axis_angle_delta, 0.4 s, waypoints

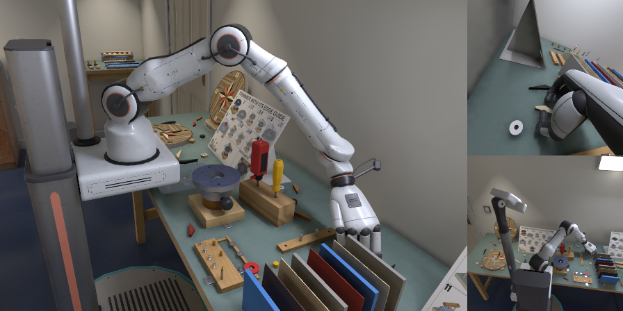R 555 -544 826, 15 -15 -98, -42 -90 8, 11, tips 25 44 155, 25 90 157, 9 61 105, -14 57 94, -31 55 84. Base. Camera -112 -1015 1434, 43 80 -41, 89 -45 4

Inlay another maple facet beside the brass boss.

position: 0.0 0.0 0.0; rotation: -0.84 0.30 0.46 0.1; gripper: 0.2; thumb: 0.0 0.5 0.0; index: 0.1 -0.7 0.0; middle: 0.0 0.0 0.0; ring: 0.0 0.0 0.0; little: 0.1 0.0 0.0
base: 0.0 0.0 0.0
